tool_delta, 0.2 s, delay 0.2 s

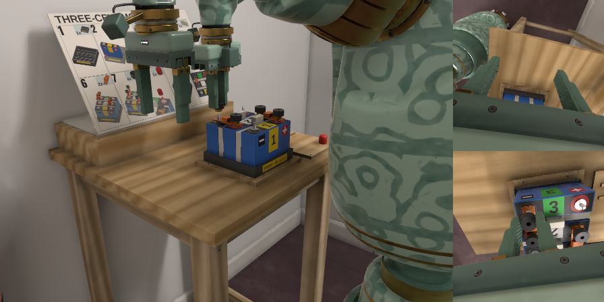R -22 189 782, 0 100 1, 60 0 80, 21. L -103 153 576, 1 100 -1, -74 1 67, 80. Base. Camera 336, -1 36 93, 100 2 0

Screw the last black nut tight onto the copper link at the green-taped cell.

R500501502500500500479 L500500500 B500500500
